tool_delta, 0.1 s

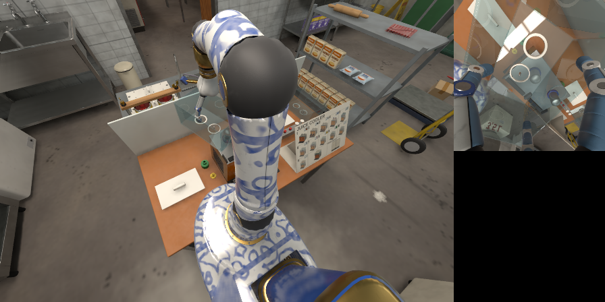R -58 444 489, -1 100 1, 63 0 77, 142, tips 0 -72 145, 79 40 142, -81 41 141. Base. Camera 878, 0 84 55, 100 0 0

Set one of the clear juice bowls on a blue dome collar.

R446525502500499519500t500473488i507519491m493519490
